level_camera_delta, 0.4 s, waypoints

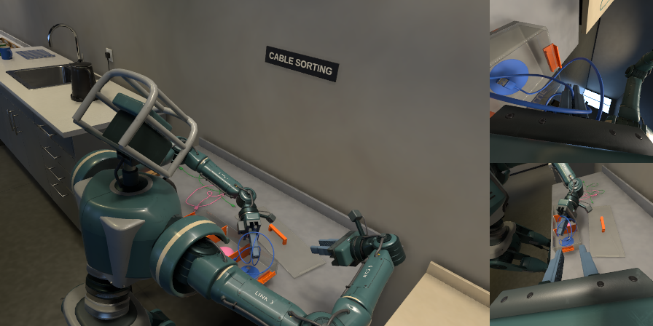R 255 671 771, -59 53 61, 71 -1 70, 30. L 88 802 870, 17 41 -89, 7 -91 -41, 2. Base. Camera 917, 3 48 88, 100 -7 0

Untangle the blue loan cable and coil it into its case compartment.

R500500500499500499500 L492542518549500510499 B500500500
